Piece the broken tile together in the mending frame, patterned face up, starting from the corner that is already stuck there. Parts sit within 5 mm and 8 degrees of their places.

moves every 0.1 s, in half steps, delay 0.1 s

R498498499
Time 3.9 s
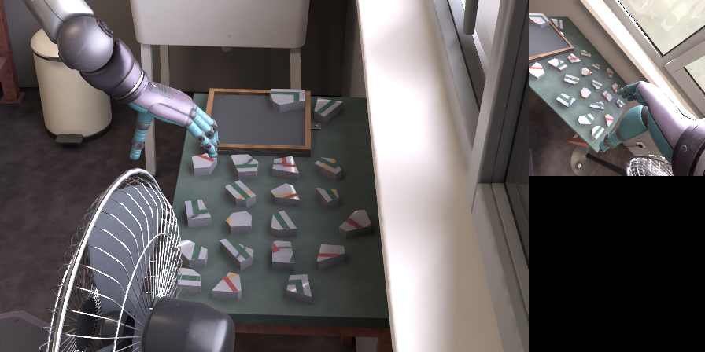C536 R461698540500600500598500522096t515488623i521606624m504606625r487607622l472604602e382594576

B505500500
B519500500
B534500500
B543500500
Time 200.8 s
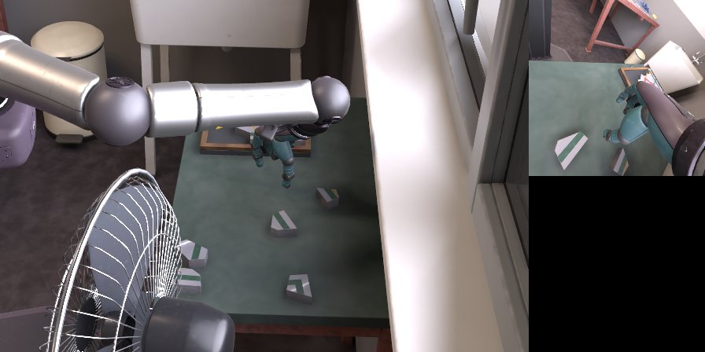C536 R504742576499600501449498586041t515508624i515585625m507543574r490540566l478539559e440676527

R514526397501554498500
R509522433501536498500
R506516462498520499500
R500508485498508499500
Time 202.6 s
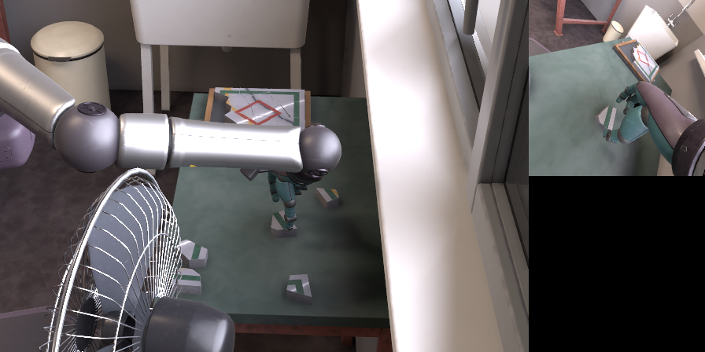C536 R506747562500600501473499596041t515508624i515585625m507543574r490540566l478539559e433679520

hold
R497508501
R497518501500502500500
R497530501
R497532501
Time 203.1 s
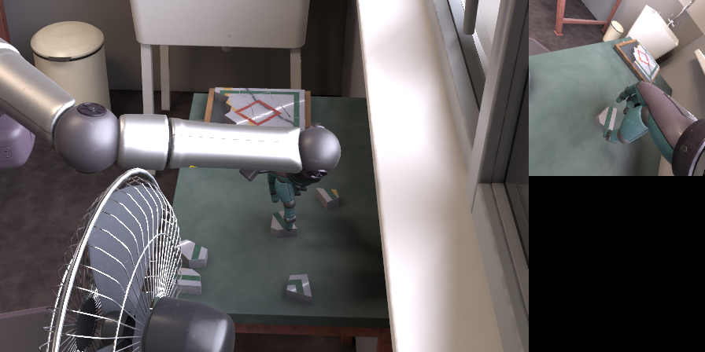C536 R506750562499600501474499596041t515508624i515585625m507543574r490540566l478539559e433680520

R499526502
R499516502
hold
R497502501
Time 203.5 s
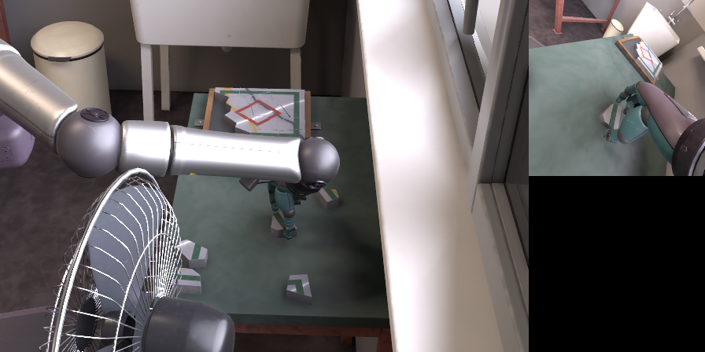C536 R507754562500600501474499597041t515508624i515585625m507543574r490540566l478539559e433682520

hold
hold
Rt500511500i500488500
hold
R497500501t500501500i500499500
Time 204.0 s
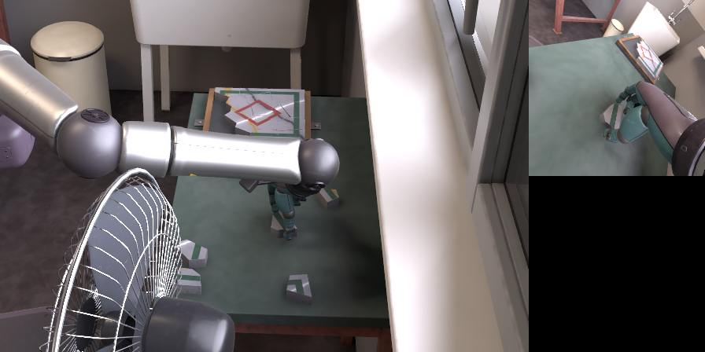C536 R506754562500600501474499597030t515515625i515578626m507543574r490540566l478539559e433682520

Rt501503499i501497499r500500499
Rt501511498i501490498m500500497r500500497l501501498
Rt501518497i502483497
Rm500500497r500500497l501501497
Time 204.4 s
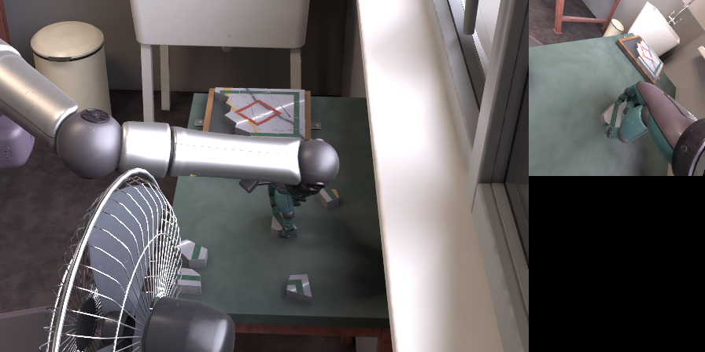C536 R506754562500600501474499597029t515516624i515577625m507543572r490540565l479539558e433682520

Rt501517497i502483497m500500497r500500497
Ri501483497m500500497r500500497l500500498
Rm500500497r500500497l500500498
R497494501m500500497r500500497l500500498
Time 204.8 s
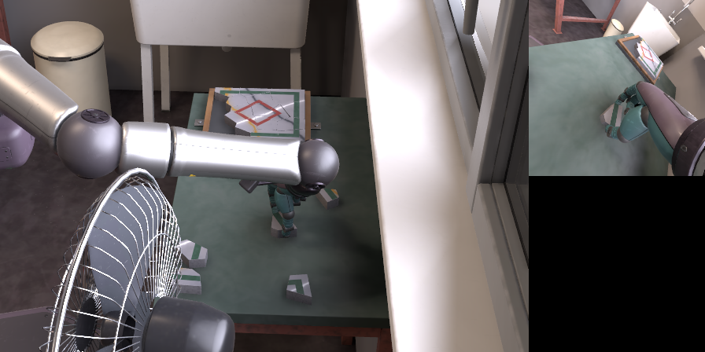C536 R506754562500600501474499597028t515517624i516576625m507543568r490540561l479540555e433682520

R497486501
R497472501m500500497r500501497l500501498
R497458501e499484497
R496448507500504500500e492480491
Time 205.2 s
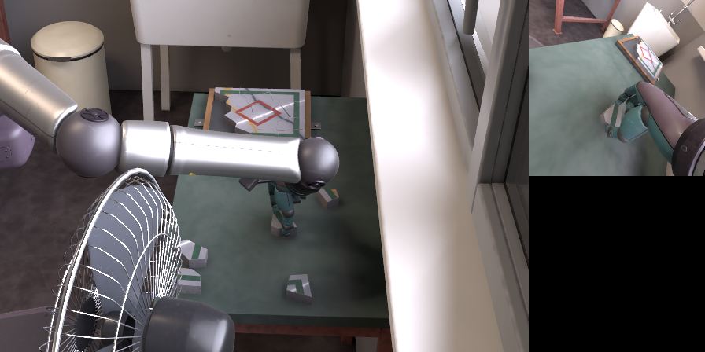C536 R506751562500600501474499597028t515517624i515576625m507543564r490541557l478541552e433680520

R493444515500512500500m500501499r500501499l500501499
R488454532500528500500
R481462553500544500500
R474476574500562500500m500501499r499501499
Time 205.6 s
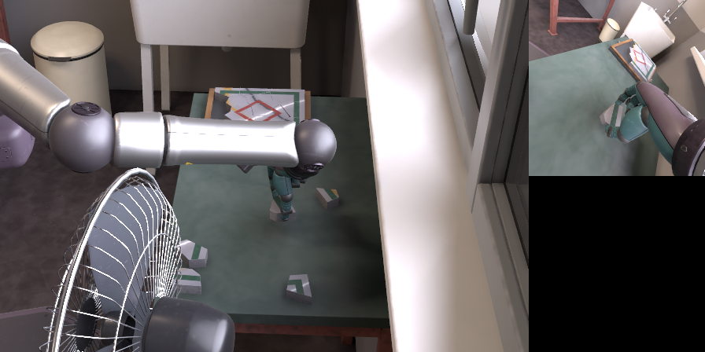C536 R505743565500600501483499599029t515517624i515576625m507544563r490542557l478542551e429675516

R467488590500576500500e445454462
R463494602501588498500e452436472
R462498607501592498500
R462498606501588498500
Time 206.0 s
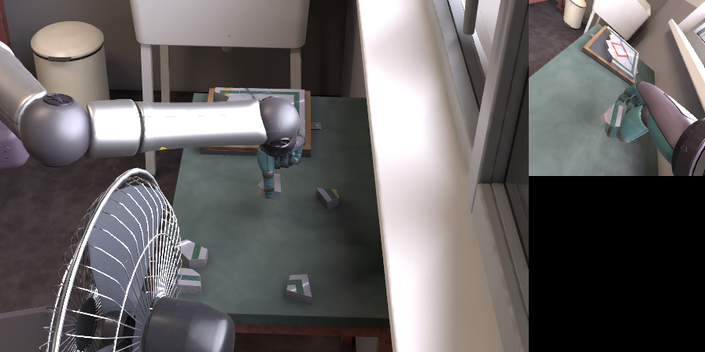C536 R500741579500600500526500596029t515517624i515576625m507545562r489542556l478542551e421665511

R466500594501580498500
R469500585501570498500
R473500571503560499500
R474498561503550499500
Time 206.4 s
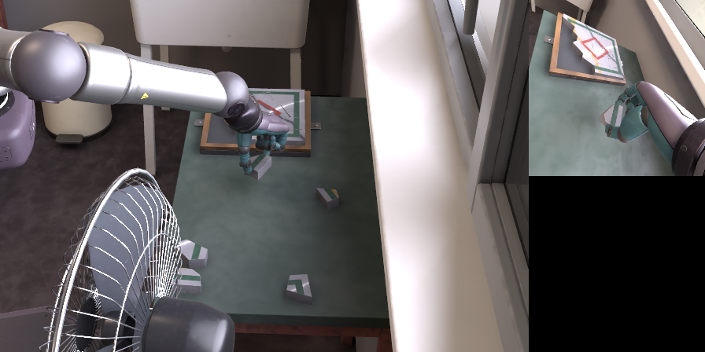C536 R494742596500600500569500572029t515517624i515576625m507545562r489543556l478542551e426636528

R480496550503544499500
R484492545501540498500
R489490543501540498500
R487492546501542498500e498448699
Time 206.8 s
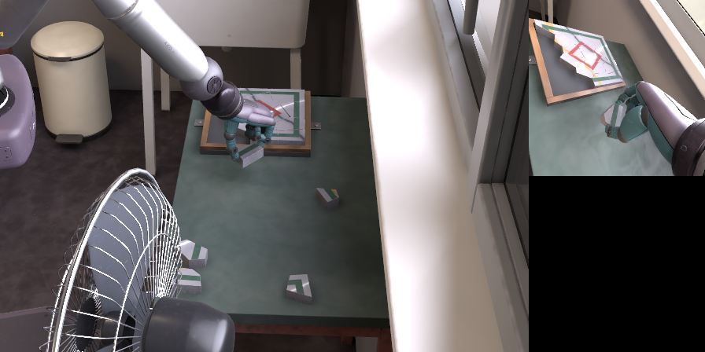C536 R491742605500600501585499553029t515517624i515576625m507545562r489543556l478542551e430615564

R484496551499548497500e486468689
R481498555498550499500
R479500558498554499500
R476504562498554499500e453504680
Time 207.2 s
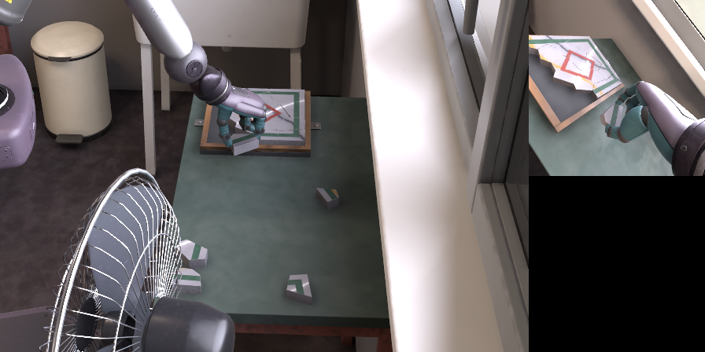C536 R488742613501600501596499527029t515517624i515576625m507545562r489543556l478542551e427610594

R477506566498556499500e440516682
R476508564497556501500e425528684
R475510559497554501500
R479508554500546500500
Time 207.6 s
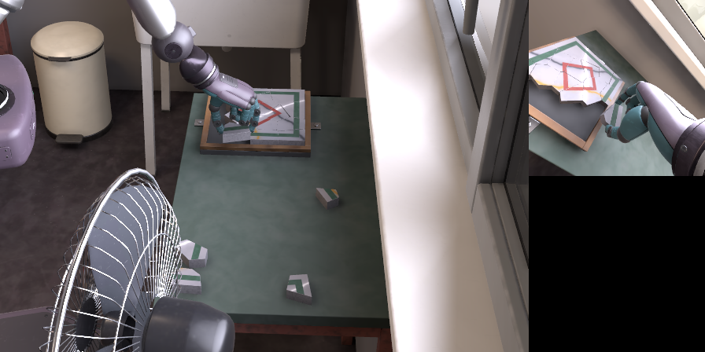C536 R485743623501600500600499499029t515517624i515576625m507545562r489543556l478542551e415614624

R485506539500530500500
R493502523501516498500
R496502507500508500500
hold
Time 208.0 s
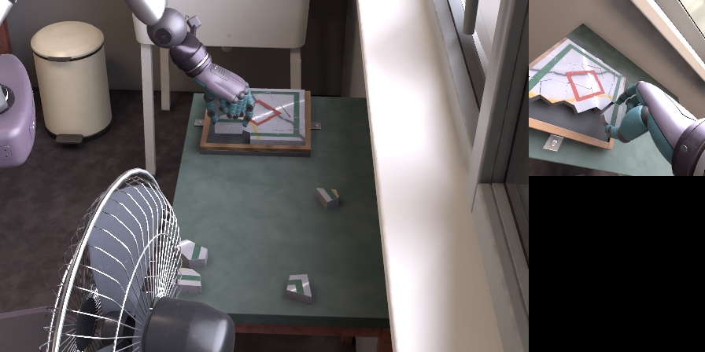C536 R483744629502600500598498481029t515517624i515576625m507545562r489543556l478542551e405620640

hold
R498498499
hold
hold
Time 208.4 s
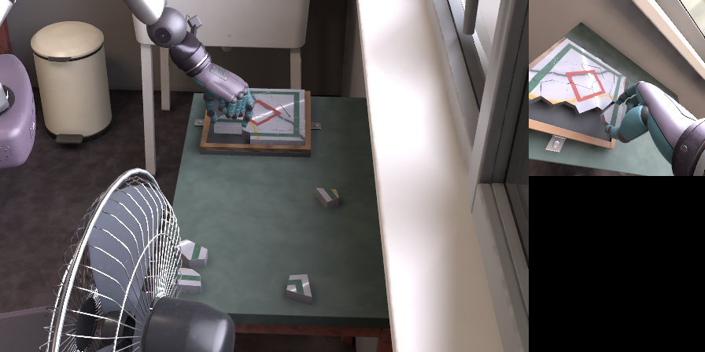C536 R483744629501600500598499480029t515517624i515576625m507545562r489543556l478542551e404621641

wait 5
R499500496
R500500494
hold
hold
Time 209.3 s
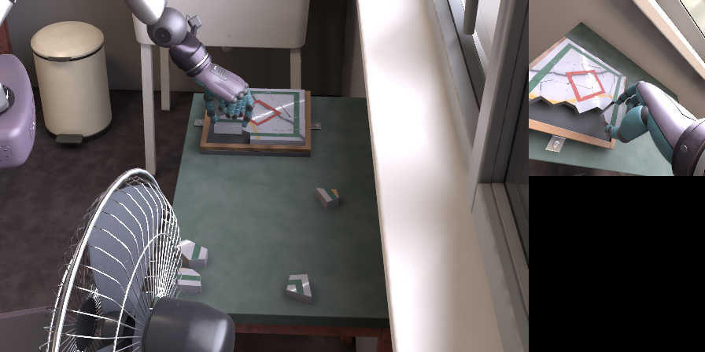C536 R483744629501600500598499480029t515517624i515576625m507545562r489543556l478542551e404621641

hold
R499500497498498499500
R499504497496498499500t500517497
R499508497
